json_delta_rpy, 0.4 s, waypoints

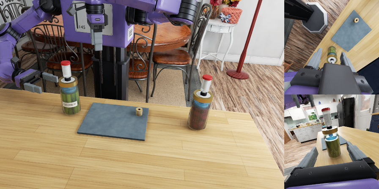R 438 -89 109, 11 99 -5, 99 -11 0, 94. L 358 110 283, 0 0 -100, 84 55 0, 62. Base. Camera 1160 456 579, -84 -15 -52, -21 98 5

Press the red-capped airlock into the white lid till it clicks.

{"done": true}
